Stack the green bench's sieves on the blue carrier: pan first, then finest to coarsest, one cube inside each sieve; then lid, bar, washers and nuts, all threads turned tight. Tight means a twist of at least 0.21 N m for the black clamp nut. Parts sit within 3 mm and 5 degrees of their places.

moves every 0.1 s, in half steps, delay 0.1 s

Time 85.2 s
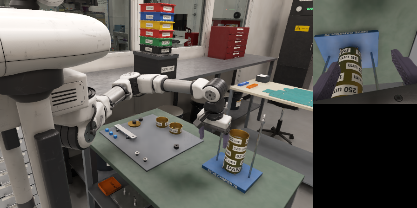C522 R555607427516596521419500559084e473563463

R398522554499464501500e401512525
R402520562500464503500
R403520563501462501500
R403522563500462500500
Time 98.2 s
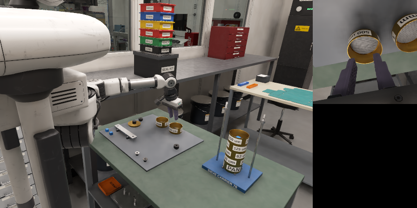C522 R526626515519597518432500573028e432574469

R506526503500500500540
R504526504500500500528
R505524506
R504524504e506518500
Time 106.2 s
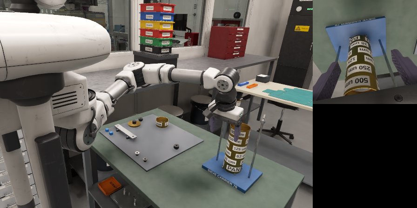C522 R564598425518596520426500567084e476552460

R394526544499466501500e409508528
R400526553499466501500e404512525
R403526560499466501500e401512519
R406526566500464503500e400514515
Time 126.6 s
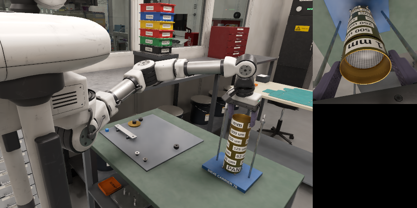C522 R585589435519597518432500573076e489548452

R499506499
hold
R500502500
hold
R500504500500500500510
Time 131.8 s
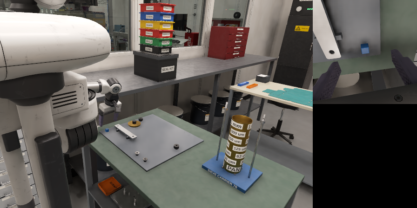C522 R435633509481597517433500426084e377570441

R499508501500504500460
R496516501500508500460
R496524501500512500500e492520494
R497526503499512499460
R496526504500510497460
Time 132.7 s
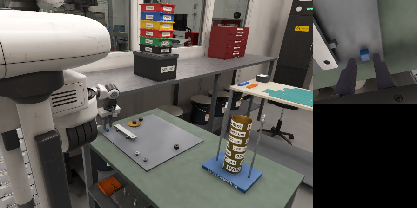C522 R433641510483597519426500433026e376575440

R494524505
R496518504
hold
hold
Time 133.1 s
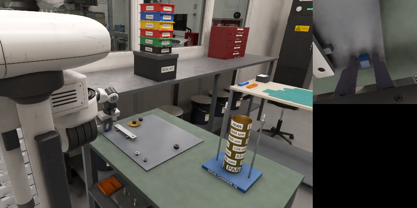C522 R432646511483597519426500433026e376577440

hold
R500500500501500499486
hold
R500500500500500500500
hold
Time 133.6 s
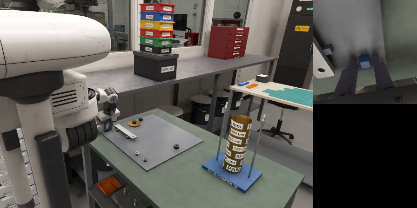C522 R433646511483597519426500433025e376577440

hold
hold
R500492500
R501470499
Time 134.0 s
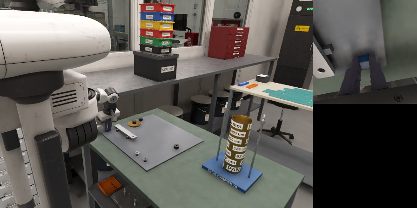C522 R433646511483597519426500433015e376577440

R506448497500502500500
R519442488500506500500
R538446476500512500500
R561456461500520500500e512482511
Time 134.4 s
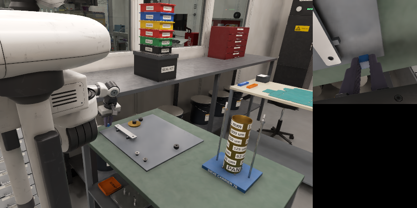C522 R435636509484597520424500435015e376572440

R581462449500526500500e518484516
R589464444499528501500e524488524
R592460444499530501500e532482530
R591466442499530499500e534482529
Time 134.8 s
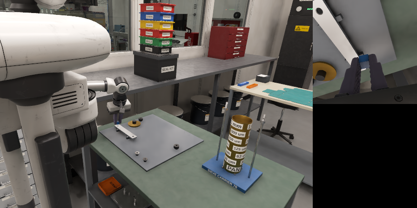C522 R452628499487597523413500450015e379568443

R592464441499530499500e538478530
R592464441500530500500e548478535
R592464441500530500500e552482537
R592464444500528500500
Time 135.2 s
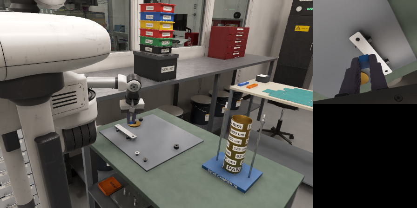C522 R472620487492596525405500470015e387564450

R592462444499528499500
R592462444499530499500
R591464442500530500500
R591464442500530500500
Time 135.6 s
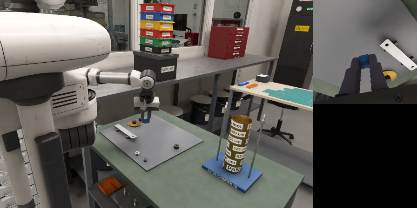C522 R491612476498597526400500491015e400559458

R594462443500530500500
R594462443500530500500
R592462441500530500500
R591464442499530499500
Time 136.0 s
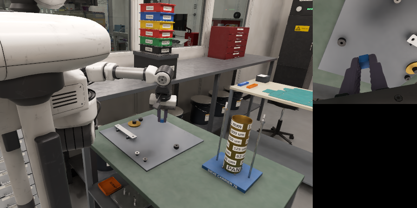C522 R511604464503597526401500512015e418554464

R594462443499530499500e593486510
R594462443500528500500e597486506
R592462441500530500500
R592462441500530500500
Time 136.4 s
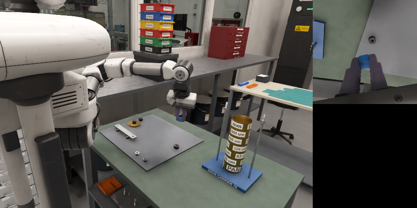C522 R530596452508597524406500533015e438550466

R592464441499530499500
R594464443500530497500
R594462443501530499500
R594462443501528499500
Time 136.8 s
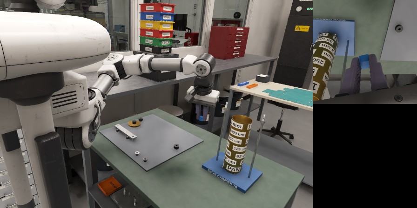C522 R550589440514597522415500553015e458546464

R593462445500528500500
R593466454499528499500
R591472469500524497500
R581484494500516497500
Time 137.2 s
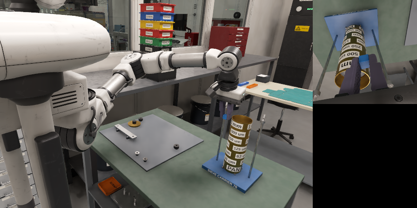C522 R569581429517597518427500569015e477543457

R570496518501510499500
R558508534
R545520538
R527536527
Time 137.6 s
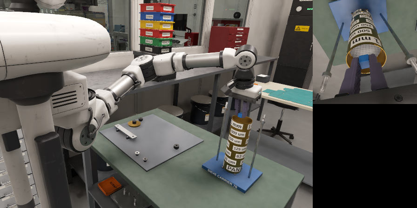C522 R583581433518597518432500573015e488543451

R512544513
R503540503
R499530501
R500524500
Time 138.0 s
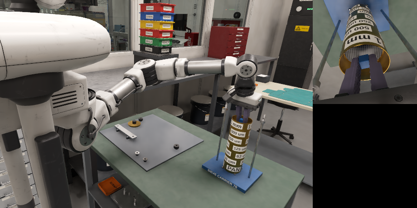C522 R585589436519597518432500573015e489547452

R500520500
hold
hold
hold
hold
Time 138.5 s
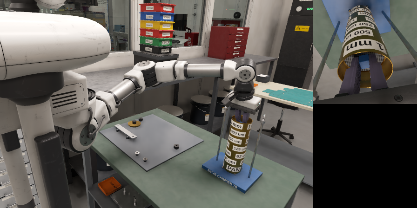C522 R585592436519597518432500573015e489549452

R500502500500500500513
hold
hold
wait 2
R500482500
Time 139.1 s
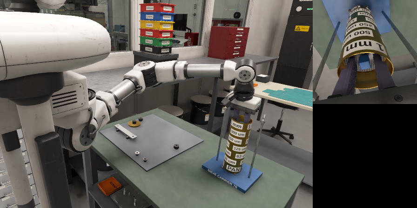C522 R585593436519597518432500573028e489549452

R500458500
R497446497
R490448492
R477464480
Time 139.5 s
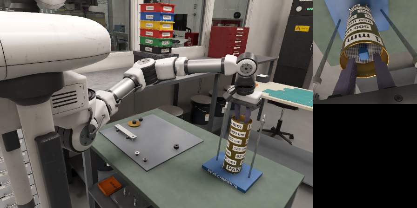C522 R585586435519597518432500573028e489546451

R462482467
R445500466
R433508474e456504526
R422520500499496501500
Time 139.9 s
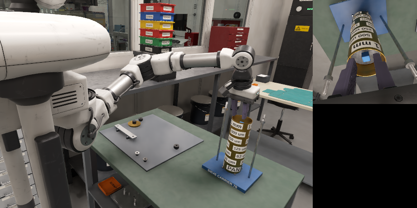C522 R578581430519596518432500573028e485543453

R414528527499494501500
R410534549499494501500
R412536561499494501500
R417538569499494501500
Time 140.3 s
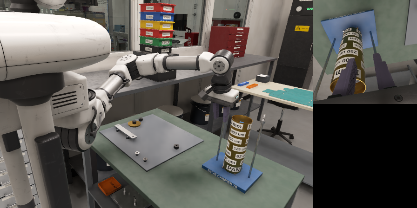C522 R561586433519596518429500571028e469545460

R424538574499494501500
R425536578500494503500
R427536580501494501500
R428536578500494500500
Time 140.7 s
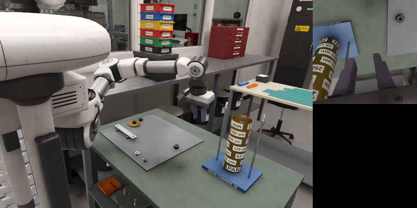C522 R544593448518597519427500568028e449551466

R427536577499494501500e413538505
R428536578500494500500
R428536578500494500500
R428534578500494500500
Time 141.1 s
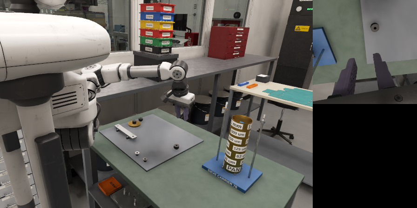C522 R529601465517597519424501565028e431558467

R428534578501494501500
R427536580501492501500
R428536581500492500500
R428536578500494500500
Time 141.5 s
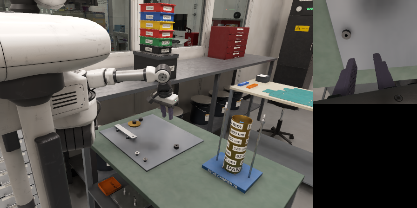C522 R513608481516597521421500561028e415564464

R428534578500494500500
R428534578500494500500e453528481
R428534578500494500500e456532481
R429534580500494500500
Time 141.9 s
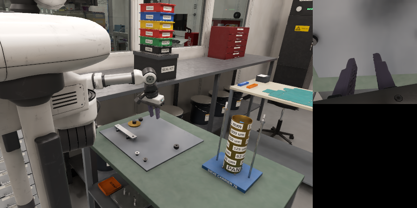C522 R498616497515597521418500558028e403569460

R429534580500494500500
R427538580501494501500
R427534580503492500500
R429534577
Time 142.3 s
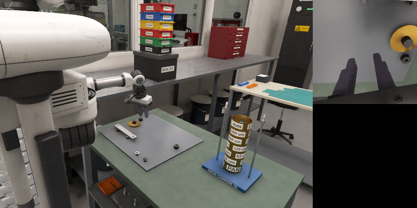C522 R483623514514597521416500554028e396574457

R434536576500494500500
R450538561
R470538541501496501500
R488526522503498500500
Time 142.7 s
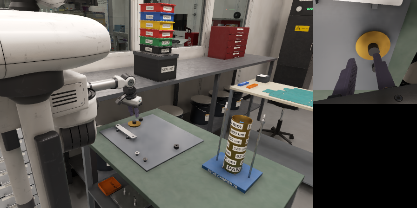C522 R469631528513597521414501551028e394578455

hold
hold
hold
R503522503500500500505e504516502
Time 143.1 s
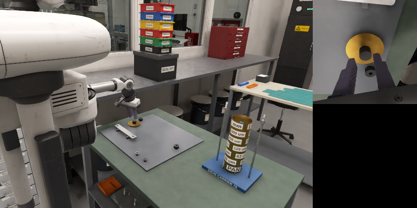C522 R467634531513597522413500550028e395579455

R505544509e512530505
R505548512
R505536509
R501520504
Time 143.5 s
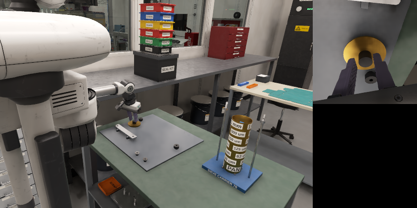C522 R468641533513597522413500550028e396584456

hold
R500500500
hold
R500500500
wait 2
R500500500500500500482
hold
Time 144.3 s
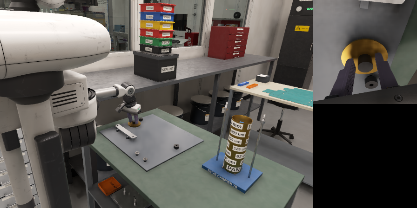C522 R468644533513597522413500550033e397585456

hold
hold
hold
hold
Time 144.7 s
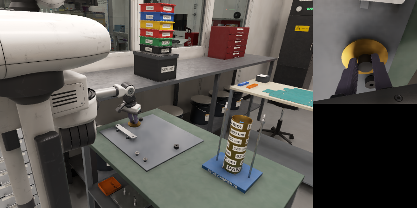C522 R468644533513597522413500550023e397585456

R501486499
R503462497
R511444488
R523442471500502500500
R541448450500504500500
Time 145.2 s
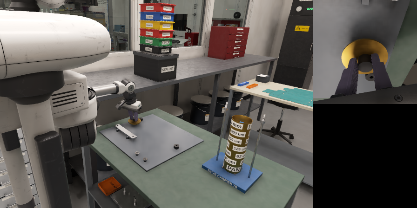C522 R469637532513597523413500550023e396581456

R557450432500506500500
R566452421499508501500
R569454419497508500500
R569454419499508499500e519484512
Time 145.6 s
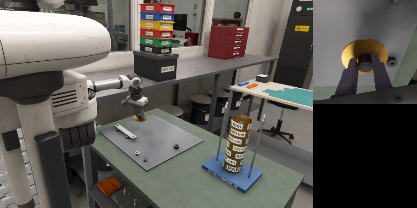C522 R480627520513597522415500553023e397575457

R571452417500508500500
R571454417500506500500
R571452420500506500500
R568454420500508500500
